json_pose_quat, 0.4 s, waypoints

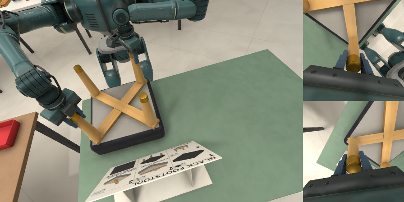R 596 -170 290, 0 1 -100, -77 64 0, 35. L 333 86 290, 0 0 -100, -91 -42 0, 35. Base. Camera 927 110 752, -58 1 -81, 21 97 -14
{"right": {"position": [0.596, -0.170, 0.290], "rotation": [0.003, -0.423, 0.906, 0.002], "gripper": 0.035}, "left": {"position": [0.333, 0.086, 0.290], "rotation": [0.001, -0.843, 0.537, 0.000], "gripper": 0.035}, "base": [0.000, 0.000, 0.000]}

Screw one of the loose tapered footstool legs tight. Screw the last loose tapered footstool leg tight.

{"right": {"position": [0.596, -0.170, 0.291], "gripper": 0.049}, "left": {"position": [0.335, 0.085, 0.292], "rotation": [0.001, -0.846, 0.534, 0.000], "gripper": 0.049}}
